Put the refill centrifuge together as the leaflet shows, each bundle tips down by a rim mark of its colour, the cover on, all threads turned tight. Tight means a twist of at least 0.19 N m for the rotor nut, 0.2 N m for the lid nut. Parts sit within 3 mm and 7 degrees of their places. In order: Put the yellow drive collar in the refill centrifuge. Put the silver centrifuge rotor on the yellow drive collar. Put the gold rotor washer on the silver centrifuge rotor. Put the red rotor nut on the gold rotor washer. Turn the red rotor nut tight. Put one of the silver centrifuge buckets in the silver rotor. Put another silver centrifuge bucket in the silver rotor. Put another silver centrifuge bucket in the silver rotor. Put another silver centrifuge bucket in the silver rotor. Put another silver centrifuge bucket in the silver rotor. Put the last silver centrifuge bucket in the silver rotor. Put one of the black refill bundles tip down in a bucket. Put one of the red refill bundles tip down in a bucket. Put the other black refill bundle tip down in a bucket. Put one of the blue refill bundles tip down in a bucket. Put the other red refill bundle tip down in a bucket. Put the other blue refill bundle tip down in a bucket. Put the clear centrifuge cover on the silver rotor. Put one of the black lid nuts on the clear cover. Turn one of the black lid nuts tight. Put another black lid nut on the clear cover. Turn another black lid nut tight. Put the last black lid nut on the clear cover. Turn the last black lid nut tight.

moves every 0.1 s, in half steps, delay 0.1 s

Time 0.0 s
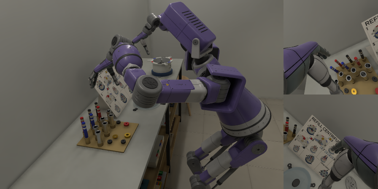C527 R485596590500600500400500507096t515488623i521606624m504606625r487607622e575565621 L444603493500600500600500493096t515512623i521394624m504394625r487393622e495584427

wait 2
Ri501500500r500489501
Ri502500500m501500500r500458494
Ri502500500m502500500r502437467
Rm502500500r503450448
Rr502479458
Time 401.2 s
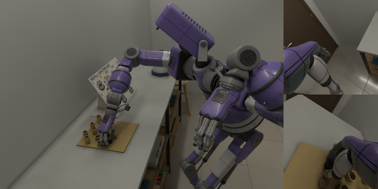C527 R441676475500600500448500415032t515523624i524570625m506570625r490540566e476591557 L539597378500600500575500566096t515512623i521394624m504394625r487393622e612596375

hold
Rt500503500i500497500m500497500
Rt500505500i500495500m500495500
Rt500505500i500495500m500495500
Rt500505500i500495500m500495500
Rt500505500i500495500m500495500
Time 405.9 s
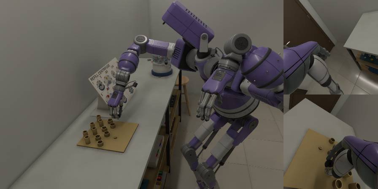C527 R452660512500600500448500415017t515530624i524563625m505563625r490542556e489583598 L549597414500600500575500566096t515512623i521394624m504394625r487393622e622597412

B477466500
Rt500516495m501493497r500501499 B476465500
B475465500
B474463500
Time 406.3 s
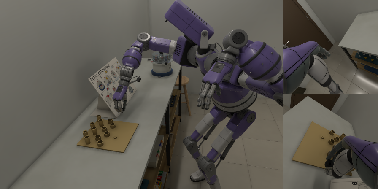C527 R457660530500600500448500415017t515530624i524563625m506563625r490542556e494583615 L554597432500600500575500566096t515512623i521394624m504394625r487393622e627597428

B475463500
B474462500
B473461500
B473461500
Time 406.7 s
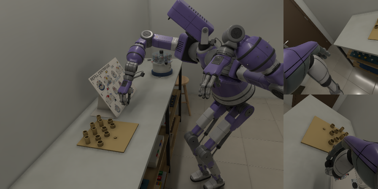C527 R462660549500600500448500415017t514530624i524563625m507563625r490543555e500583634 L560597451500600500575500566096t515512623i521394624m504394625r487393622e632597448

B473460500
B473460500
B472459500
B472460500
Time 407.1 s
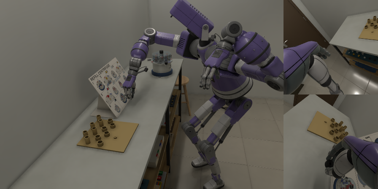C527 R468660569500600500448500415017t514530624i524563625m507564625r490543555e505583654 L565597471500600500575500566096t515512623i521394624m504394625r487393622e638597468

B472460500
Rt503516495m499492497 B473460500
B473460500
B473460500
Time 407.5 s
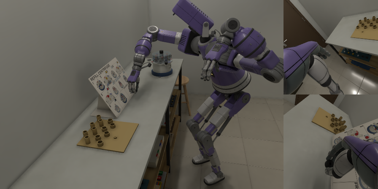C527 R474660590500600500448500415017t514530624i524563625m507563625r490543555e511583675 L572597492500600500575500566096t515512623i521394624m504394625r487393622e644597489

B473461500
B474462500
B474462499
B475463499
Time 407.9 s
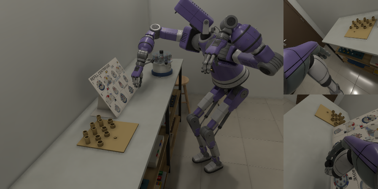C527 R480660610500600500448500415017t515530624i524563625m506563625r490543555e517583695 L577597513500600500575500566096t515512623i521394624m504394625r487393622e650597509

B475463500
B476465500
B476466500
B477467500
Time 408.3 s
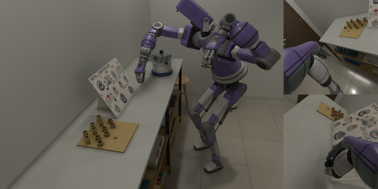C527 R485660630500600500448500415017t515530624i524563625m506563625r490543555e523583714 L582597532500600500575500566096t515512623i521394624m504394625r487393622e655597528

B478468500
B479469500
B480470500
B481472500
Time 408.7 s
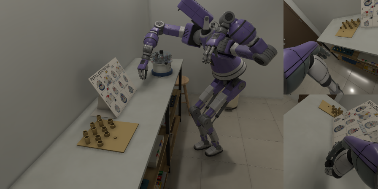C527 R490660646500600500448500415017t515530624i524563625m506563625r490543555e527583731 L587597548500600500575500566096t515512623i521394624m504394625r487393622e660597545

B482474500
B483475500
B484477500
B485478500
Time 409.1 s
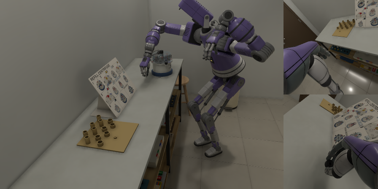C527 R494660660500600500448500415017t515530624i524563625m506563625r490543555e531583745 L591597562500600500575500566096t515512623i521394624m504394625r487393622e664597558

B486480500
B488482500
B489484500
B490485500
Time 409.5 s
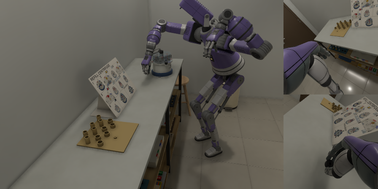C527 R497660670500600500448500415017t515530624i524563625m506563625r490543555e534583755 L594597572500600500575500566096t515512623i521394624m504394625r487393622e667597569

B491487500
B493490500
B495492500
B496494500
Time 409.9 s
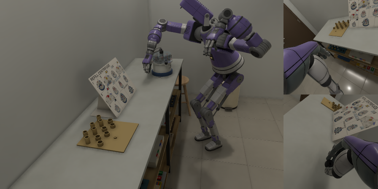C527 R499660677500600500448500415017t515530624i524563625m506563625r490543555e536583762 L596597579500600500575500566096t515512623i521394624m504394625r487393622e669597575

B497495500
hold
hold
hold
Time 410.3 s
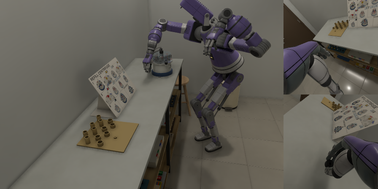C527 R499660680500600500448500415017t515530624i524563625m506563625r490543555e537583764 L597597582500600500575500566096t515512623i521394624m504394625r487393622e669597578

hold
hold
R500480526500498500500
R502460553500496500500
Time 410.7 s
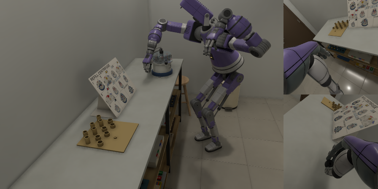C527 R499660679500600500448500415017t515530624i524563625m506563625r490543555e537583764 L597597581500600500575500566096t515512623i521394624m504394625r487393622e669597578

R503444573500496500500
R503438580500494500500
R502436581500494500500
R502436584502494499500
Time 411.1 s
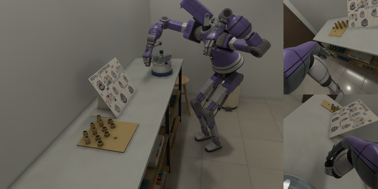C527 R500649693500600500450500413017t515530624i524563625m506563625r490543555e544580779 L597597581500600500575500566096t515512623i521394624m504394625r487393622e669597578

R503446588502494499500
R503458596500494500500
R503478596500494500500
R503498588500494497500
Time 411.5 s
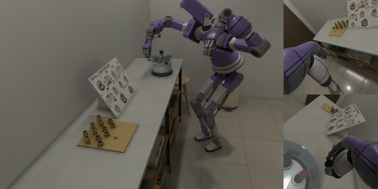C527 R500637713499600500454499411017t515530624i524563625m506563625r490543555e555582794 L597597581500600500575500566096t515512623i521394624m504394625r487393622e669597578

R501516564500496497500
R501528536502498499500
R500522516
hold
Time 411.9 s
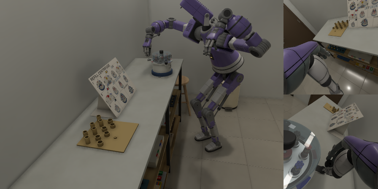C527 R501639727500600499457499410017t515530624i524563625m506563625r490543555e561587802 L597597581500600500575500566096t515512623i521394624m504394625r487393622e669597578

hold
hold
R500502500
R499506498
R499510498
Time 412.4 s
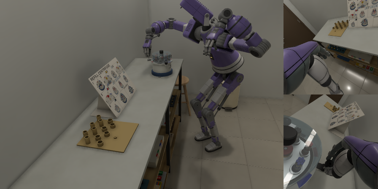C527 R501641728500600500457500410017t515530624i524563625m506563625r490543555e562587802 L597597581500600500575500566096t515512623i521394624m504394625r487393622e669597578

R500512500
R500512500
R500512500
R500512500
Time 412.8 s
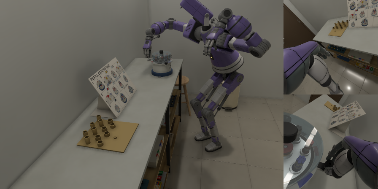C527 R501643728500600500457500410017t515530624i524563625m506563625r490543555e561588802 L597597581500600500575500566096t515512623i521394624m504394625r487393622e669597578

R500510500
R500510500
R500512500
R500510500
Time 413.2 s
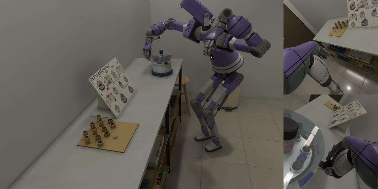C527 R501646728500600500457500410017t515530624i524563625m506563625r490543555e561588802 L597597581500600500575500566096t515512623i521394624m504394625r487393622e669597578

R500506500
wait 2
Rt501509498i499495499m500496499
Rt500501500i500499500m500499500
Rt500499500i500501500m500501500
Rt500499500i500502500m500502500
Rt500499500i500502500m500502500
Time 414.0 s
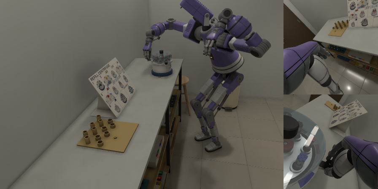C527 R501646728500600500457500410021t515528624i524564625m506564625r490543555e561588802 L597597581500600500575500566096t515512623i521394624m504394625r487393622e669597578

Rt500498500i500503500m500503500
hold
Rm500502500r500499502
Rt500499500r500499505
Rm500501500r500498507
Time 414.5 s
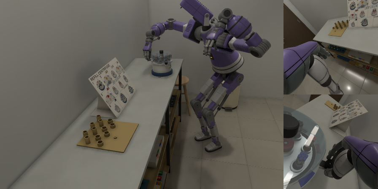C527 R501647728500600500457500410026t515526624i524567625m506567625r490543556e561588802 L597597581500600500575500566096t515512623i521394624m504394625r487393622e669597578

R509498505500498500500i500501500r500498506
R525496515r500499505
R513494525
R466498538i499499500r500500502e496506498
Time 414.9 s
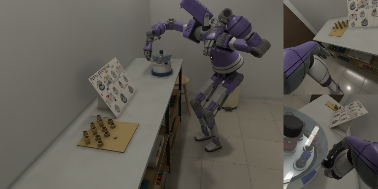C527 R503646729499600500458500409030t515526624i524569625m506573627r490540564e563589804 L597597581500600500575500566096t515512623i521394624m504394625r487393622e669597578

R441500520m501489497e471498477
R450502471i496488498
R479502442i498491498m500499500
R493500459i500499500
